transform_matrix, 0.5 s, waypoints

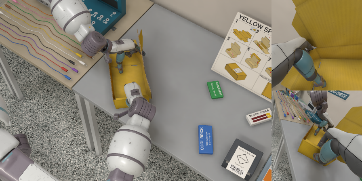R 641 -90 53, 6 22 -97, 24 94 23, 0, tips 22 47 151, 24 76 153, 9 56 78. L 733 121 35, 25 -15 -96, -94 -26 -21, 81, tips 21 12 151, 21 -124 154, 9 -54 93. Base. Camera 326 -899 1483, 21 50 -84, 92 -39 0
right matrix: -0.968 0.242 0.064 0.641 0.250 0.942 0.223 -0.090 -0.006 0.232 -0.973 0.053; gripper: 0.000; thumb: 0.022 0.047 0.151; index: 0.024 0.076 0.153; middle: 0.009 0.056 0.078
left matrix: 0.223 -0.942 0.251 0.733 -0.953 -0.264 -0.146 0.121 0.203 -0.207 -0.957 0.035; gripper: 0.081; thumb: 0.021 0.012 0.151; index: 0.021 -0.124 0.154; middle: 0.009 -0.054 0.093
base: 0.000 0.000 0.000

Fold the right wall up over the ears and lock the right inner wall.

right matrix: -0.968 0.242 0.062 0.644 0.250 0.941 0.228 -0.087 -0.003 0.236 -0.972 0.051; thumb: 0.024 0.064 0.145; index: 0.026 0.064 0.149
left matrix: 0.223 -0.935 0.276 0.735 -0.954 -0.267 -0.134 0.123 0.199 -0.234 -0.952 0.016; gripper: 0.065; thumb: 0.026 0.008 0.152; index: 0.021 -0.112 0.157; middle: 0.008 -0.056 0.094
